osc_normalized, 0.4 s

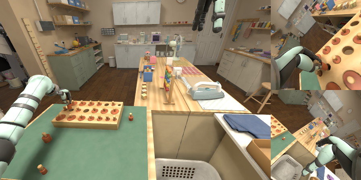R 464 -99 507, 0 0 -100, 100 0 0, 81, tips 13 -10 103, 18 89 104, 3 90 105. L 662 492 119, -1 0 -100, -100 -10 1, 2, tips 12 -32 105, 21 -46 106, 5 -46 105. Base. Head 7 20. Camera 180 13 512, 86 12 -50, 13 -99 -2

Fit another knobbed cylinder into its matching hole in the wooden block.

[-0.002, 0.000, 0.001, 0.000, 0.000, 0.000, -1.00, 0.000, 0.000, 0.000, 0.000, 0.000, 0.000, 0.000, 0.000, 0.000, 0.007, 0.006, -0.032, 0.000, 0.000, 0.000, 1.00, 0.000, 0.000, 0.000, 0.000, 0.000, 0.000, 0.000, 0.000, 0.000, 0.000, 0.000, 0.000, 0.000, 0.000]
